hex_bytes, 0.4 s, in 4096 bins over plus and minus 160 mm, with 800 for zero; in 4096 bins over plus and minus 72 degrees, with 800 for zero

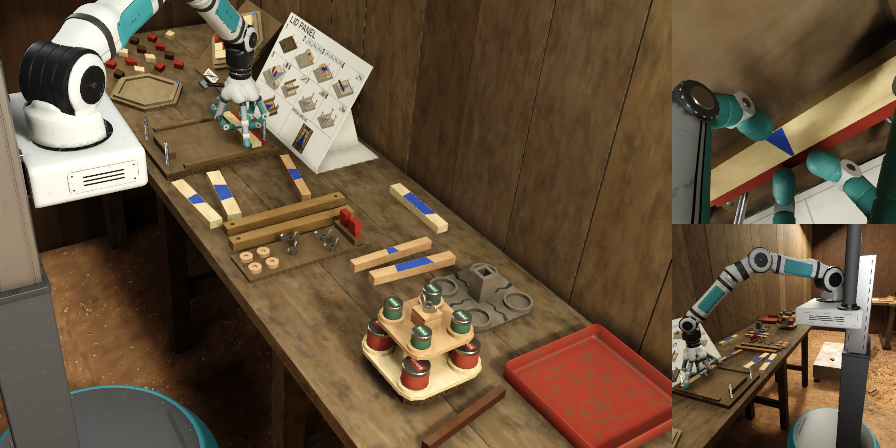R -204 991 1911, 0 100 0, 86 0 51, 36, tips 0 -26 133, 108 -35 133, 15 21 133, -15 21 132, -112 -36 130. Base. Camera 1827, 3 56 83, 100 -5 0

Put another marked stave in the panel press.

65082449A7FE8017BBC558008008008147FA7F1800800800800800800800800800800800800
